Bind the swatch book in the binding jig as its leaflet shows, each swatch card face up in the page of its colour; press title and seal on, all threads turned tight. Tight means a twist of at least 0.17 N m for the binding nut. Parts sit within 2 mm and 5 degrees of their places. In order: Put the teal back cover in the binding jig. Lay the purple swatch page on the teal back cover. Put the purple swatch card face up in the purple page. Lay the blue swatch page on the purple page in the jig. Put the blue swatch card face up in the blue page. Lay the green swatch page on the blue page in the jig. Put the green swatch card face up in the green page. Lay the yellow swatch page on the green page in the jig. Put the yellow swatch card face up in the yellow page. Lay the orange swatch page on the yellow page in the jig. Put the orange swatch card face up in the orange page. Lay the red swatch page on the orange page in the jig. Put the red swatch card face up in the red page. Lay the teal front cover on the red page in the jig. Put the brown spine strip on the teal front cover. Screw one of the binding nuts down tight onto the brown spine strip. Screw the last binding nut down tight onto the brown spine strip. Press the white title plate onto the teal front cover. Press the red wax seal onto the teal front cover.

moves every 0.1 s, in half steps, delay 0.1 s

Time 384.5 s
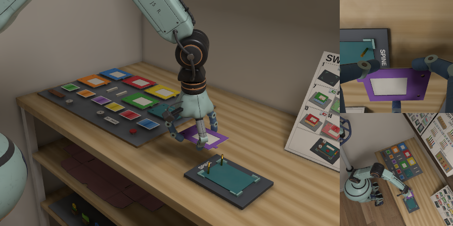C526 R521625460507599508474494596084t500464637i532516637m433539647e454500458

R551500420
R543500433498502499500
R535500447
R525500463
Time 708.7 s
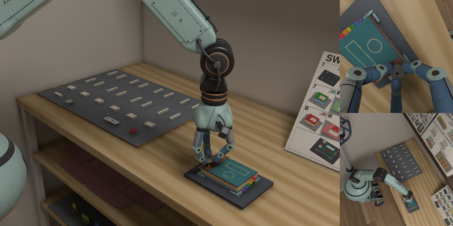C526 R528628448500600499406500535020t500484646i516510646m484509646e462509453

R500508500
R500508500
R500500500
hold
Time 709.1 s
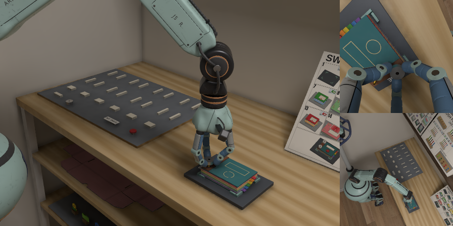C526 R528630448500600499406500535020t500484646i516509646m484510646e463510453

hold
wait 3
R500498500
R500486500
R500476500
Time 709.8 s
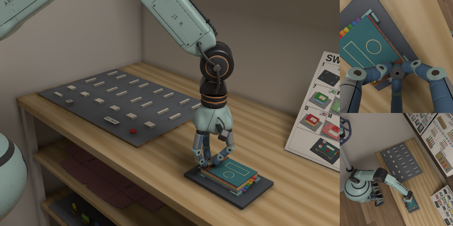C526 R528629448500600499406500535020t500484646i516509646m484510646e462509453

R500482500
Ri490496496m507496497
hold
hold
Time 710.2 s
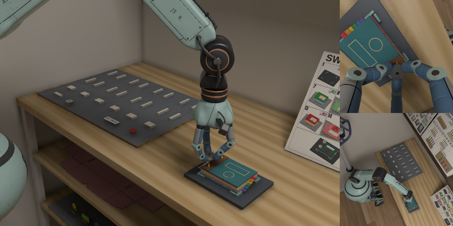C526 R528626448500600499406500535020t500484646i516509646m484510646e461507453

R500502500
R499508502
R501512502
R499510502
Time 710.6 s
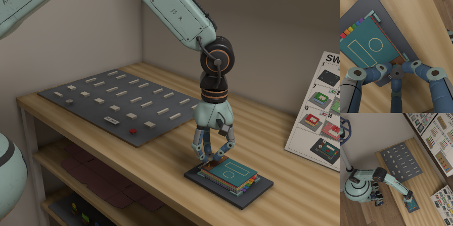C526 R528627448500600499406500535020t500484646i516509646m484509646e461508453

R500506500
R500506500
R500506500
R500506500
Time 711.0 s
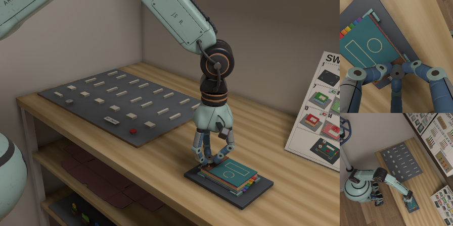C526 R528629449500600499406500535020t500484646i516509646m484509646e462509453

R500508500
R500508500
R500508500
R500506500
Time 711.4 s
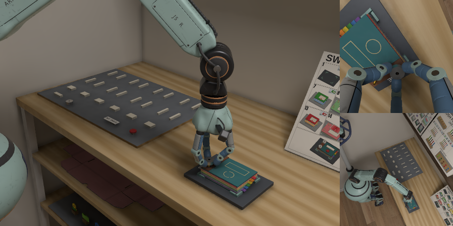C526 R528630449500600499406500535020t500484646i516509646m484509646e463510453

R500506500
R500506500
R500508500
hold
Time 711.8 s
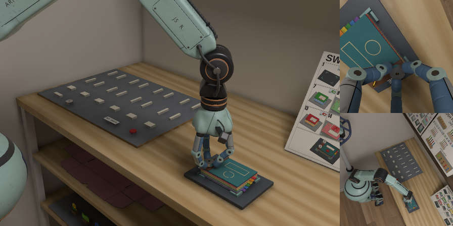C526 R528631449500600499406500535020t500484646i516510646m484510646e463510453

R500498500
hold
hold
hold
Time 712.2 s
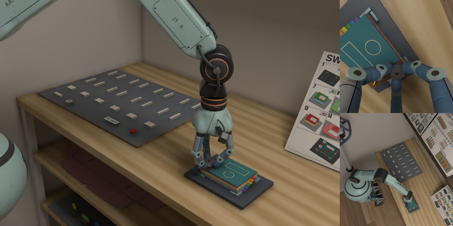C526 R528631449500600499406500535020t500484646i516510646m484509646e463510453

hold
Ri491494495
R500500500500526500500
R501502498500574500500
R501502498502606499500
R499502498502616499500
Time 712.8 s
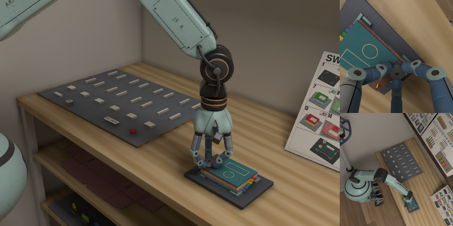C526 R528631449500600499418500557019t500484646i516509646m484510646e463510453

R499502498500616500500
R498502499500616500500
R498502499502616499500
R498502499502616499500
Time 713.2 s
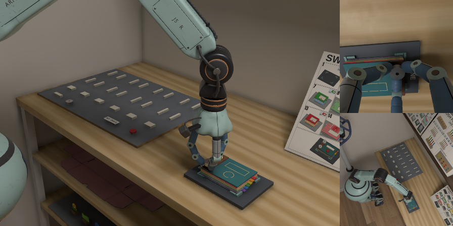C526 R528631448500600499492501600019t500484646i516509646m485510646e463510453

R498502499502616501500t501505498i490496496m506495497
R498502501502616501500
R498502501500616500500
R498502501500616500500
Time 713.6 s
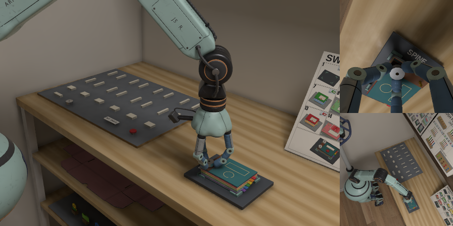C526 R527631448500600500572500569019t500484646i516509646m484509646e463510453

R498502501502618499500
R499502502502616499500
R499502502500616500500
R499502502500614500500
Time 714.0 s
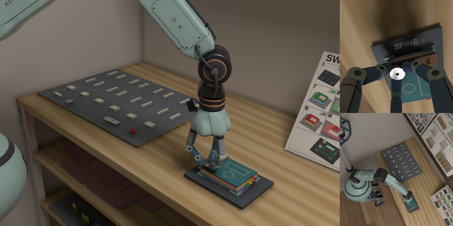C526 R527631449500600500599500488019t500484646i516509646m484509646e463510453

R499502502502616499500
R501502502502618499500
R501502502501616498500
R501502502500616500500
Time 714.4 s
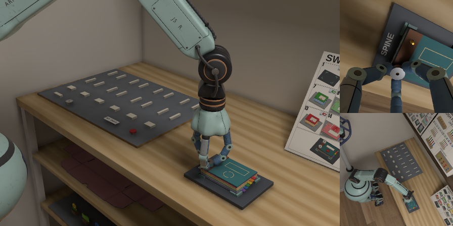C526 R527631449500600500554500416019t500484646i516509646m484509646e463510453

R502502501502616501500
R502502501501618498500
R502502501501616498500t501505498m506497497
R502502501501616498500
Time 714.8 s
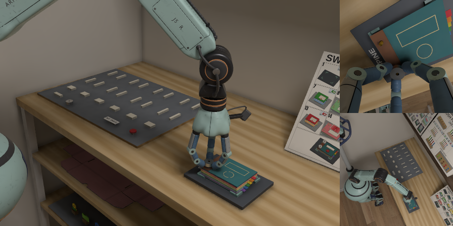C526 R527631449500600499469499405019t500484646i516509646m484509646e463510453

R502502501500616500500
R502502499502618501500
R501502498502590499500
R500502500501544498500
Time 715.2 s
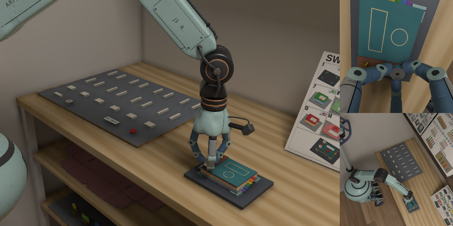C526 R528632449500600500407499463019t500484646i516509646m484509646e463511453

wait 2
Rt501504499i493496497m505498499
Rt500501500i497499499m502499500
Rt500499500i501501500m499501500
Rt500497500i503502500m497502500
Rt500496500i503502500
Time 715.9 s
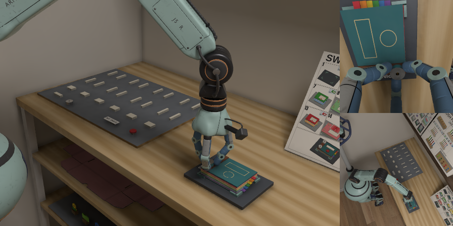C526 R528632449500600500402500482022t500483647i517510646m483509646e463510453

Rt500497500m497501500
Rt500497500m500500499
Ri499500500m501499500
R500500500500492500500t500498500i499500500
R500498500499452502500
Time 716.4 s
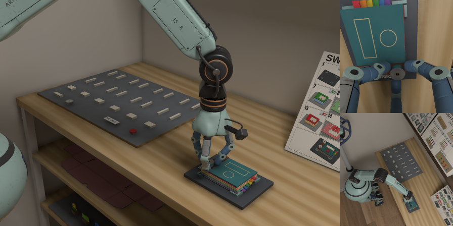C526 R528632449500600500402500482027t500480646i520511646m481510645e463510453

R500494500498408501500
R498494499498388499500t500498500m499501500
R498494499500384500500i501500500
R499496498499384502500
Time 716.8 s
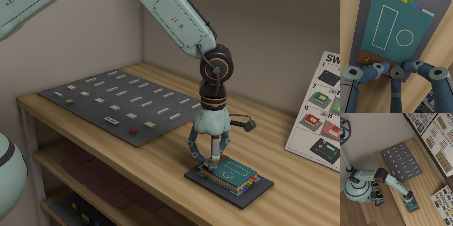C526 R527631449500600499428500431027t500479646i519511646m482510646e463510453

R501498498499382502500
R500500500499384502500
R500500500498384499500
R500500500498384499500
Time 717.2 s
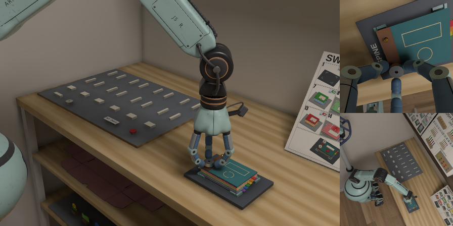C526 R527630449500600500508500400029t500477646i520511646m481511646e463510453

R500500500499386502500
R500500500499384502500
R500500500499384502500
R500500500499382502500
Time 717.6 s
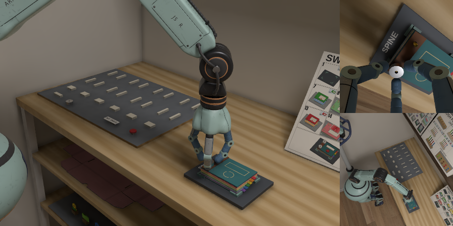C526 R527630449500600499582500442029t500477646i520511646m481511646e463510453

R500500500500384500500
R500500500498384499500
R500500500498384499500
R500500500499382502500
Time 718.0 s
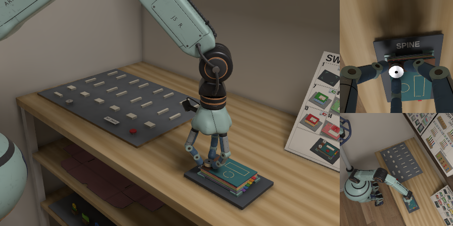C526 R527630449500600499596500527029t500477646i520511646m481511646e462509453

R500500500499384502500
R500500500498384501500
R500500500498384499500
R500500500500384500500
